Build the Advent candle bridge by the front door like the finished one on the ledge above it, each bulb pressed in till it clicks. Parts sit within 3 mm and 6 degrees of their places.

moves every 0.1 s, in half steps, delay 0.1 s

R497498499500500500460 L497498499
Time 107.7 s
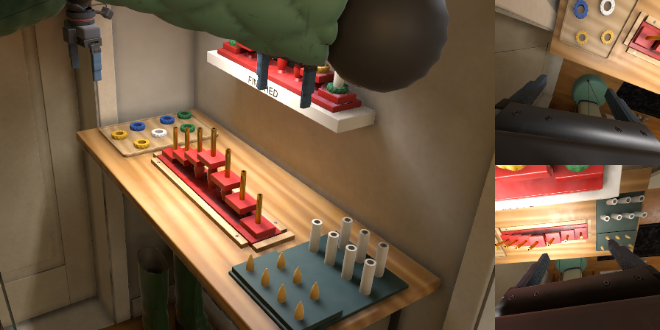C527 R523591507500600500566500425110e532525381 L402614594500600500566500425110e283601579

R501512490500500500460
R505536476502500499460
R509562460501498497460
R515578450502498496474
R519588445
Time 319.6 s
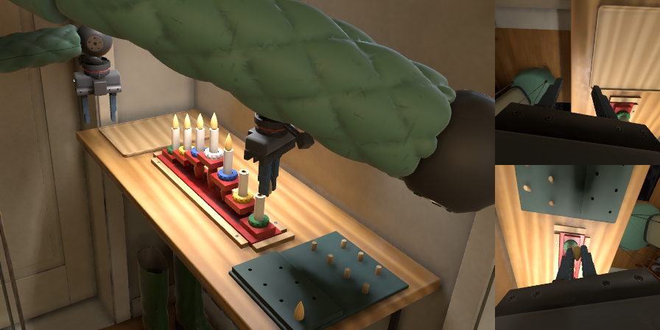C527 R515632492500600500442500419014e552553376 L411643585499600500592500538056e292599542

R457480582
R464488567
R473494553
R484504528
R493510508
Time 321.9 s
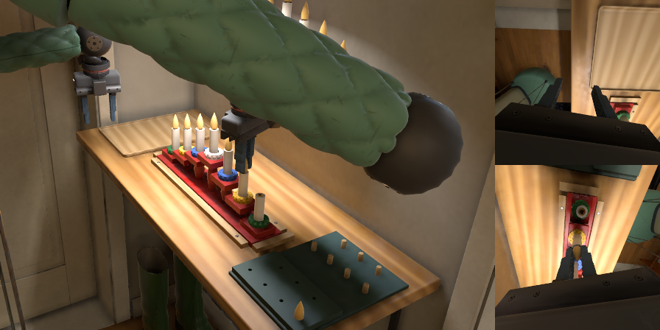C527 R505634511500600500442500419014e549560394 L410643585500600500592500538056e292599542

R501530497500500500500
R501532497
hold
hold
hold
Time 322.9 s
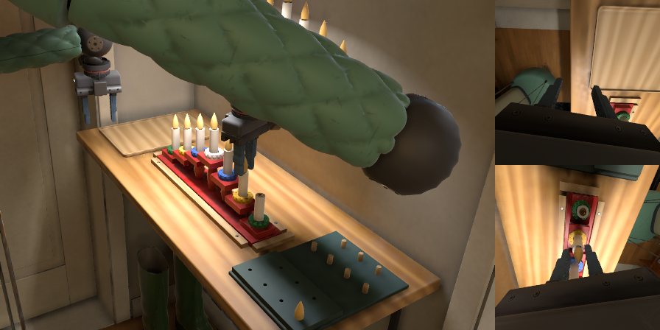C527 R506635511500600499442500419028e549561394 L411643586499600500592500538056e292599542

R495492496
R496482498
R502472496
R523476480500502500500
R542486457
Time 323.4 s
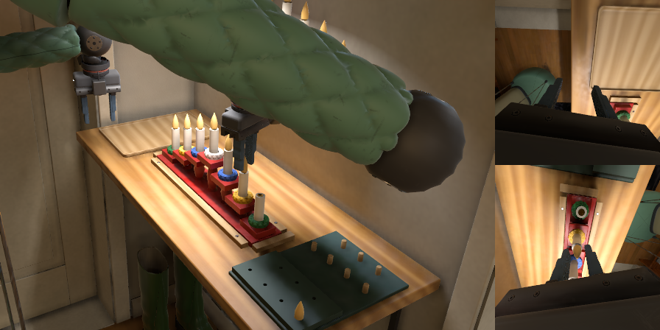C527 R507631510500600500442500419028e550559392 L411643585500600500592500538056e292599542

R547500425
R538512402e512470412
R531520390
R527522390
R524522394
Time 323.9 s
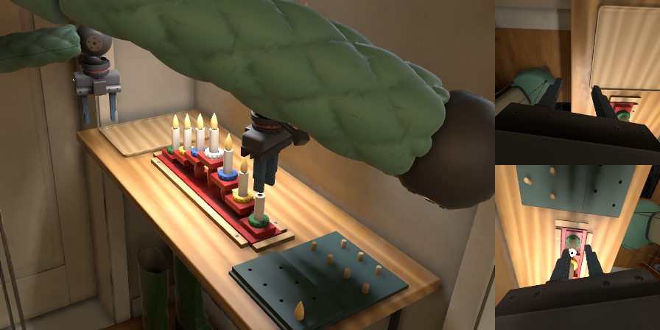C527 R517635485500600500441500419028e553550368 L411643585500600500592500538056e292599542

R524524394
R524522397500498500500
R525522396
R524522394
R524522394
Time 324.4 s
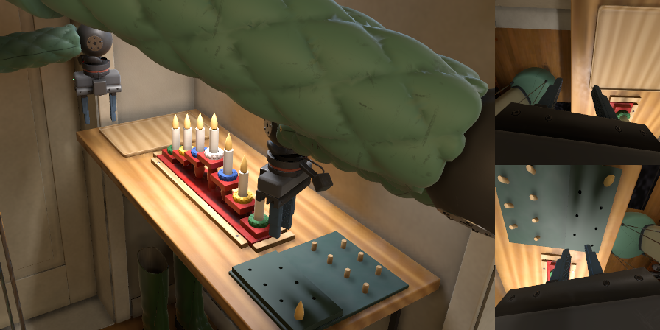C527 R525641457500600500442500419028e550539342 L411643585500600500592500538056e292599542

R523524395
R522524398
R520524406
R515524422
R508518458
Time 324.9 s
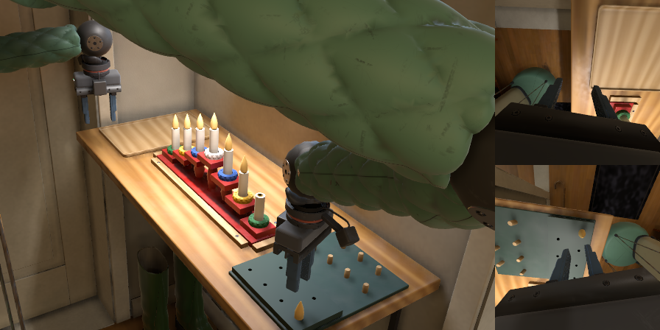C527 R531649431500600500442500419028e546528325 L411643585500600500592500538056e292599542

R502510487
R498504501
hold
hold
hold
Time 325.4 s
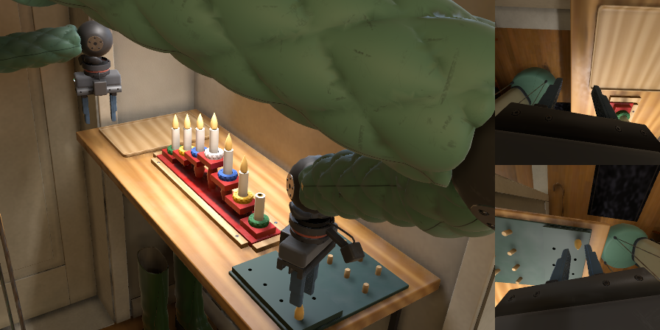C527 R531650430500600500442500419028e545528324 L411643585499600500592500538056e292599543

hold
hold
R496496500
hold
hold
hold
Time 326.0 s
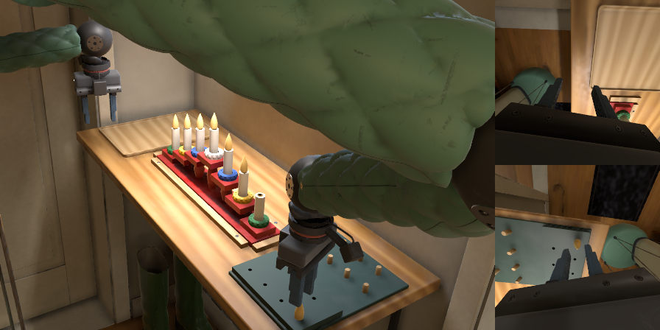C527 R531650430500600500442500419028e545528324 L411643585499600500592500538056e292599542

R496518500
R496536500
R496540500e504528523
R497532499e505520520
R500522500
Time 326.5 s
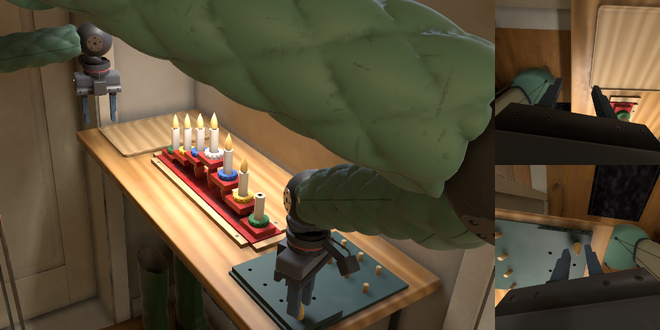C527 R531658430500600500442500419028e546532327 L411643585499600500592500538056e292599542

R497514499
hold
hold
R497496499500500500472
hold
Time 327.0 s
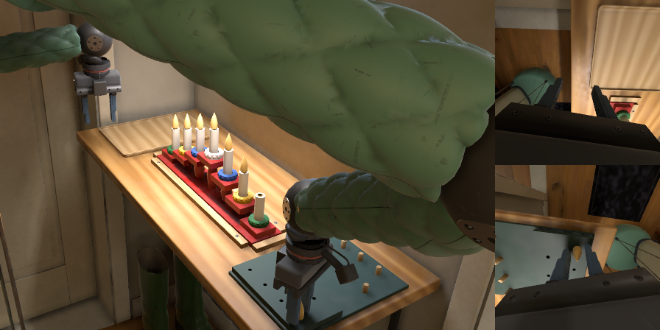C527 R531660430500600500442500419021e546533328 L411643585499600500592500538056e292599542

hold
hold
R500496500
R499486498
R497472499
R497460499
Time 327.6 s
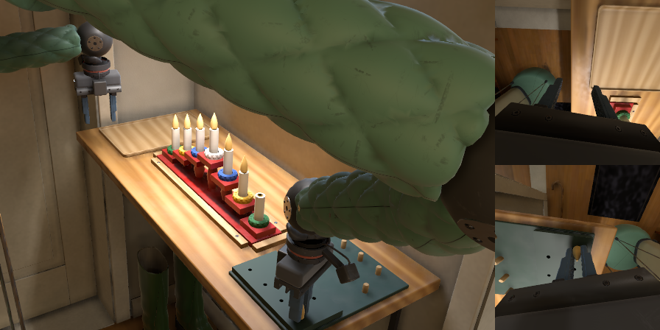C527 R531659430500600500442500419014e546531327 L411643585499600500592500538056e292599542

R496456505
R490456527
R484458553
R481462575
R476464590
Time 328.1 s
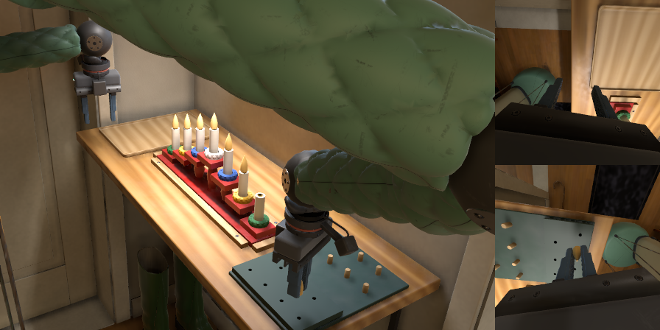C527 R529648438500600500442500419014e548532331 L411643585499600500592500538056e292599542

R474466596
R473466601e517548582
R474470600e517544590
R472470604
R472474604
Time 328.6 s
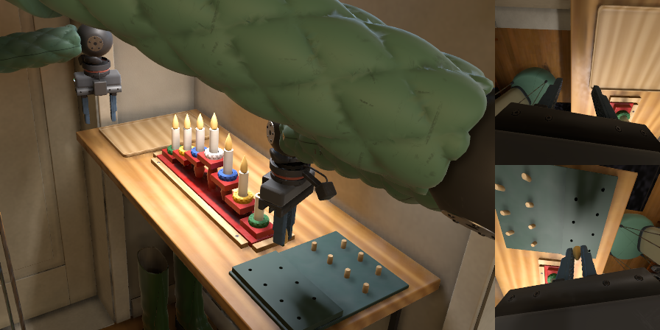C527 R523640464500600500442500419014e551544351 L411643585499600500592500538056e292599542

R471476602
R474478600
R474480596502500499500
R478486582
R481494564
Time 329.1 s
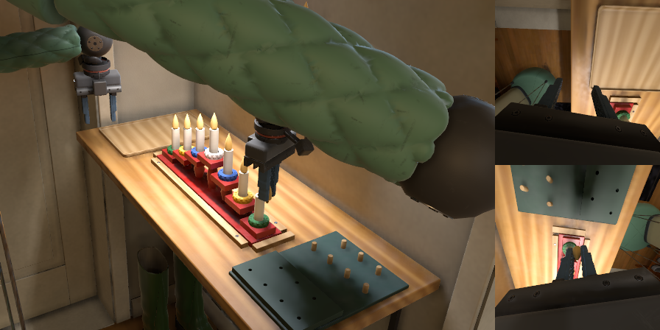C527 R516635491500600500442500419014e552554375 L411643585499600500592500538056e292599542

R488504535
R494510510
R501508497
hold
hold
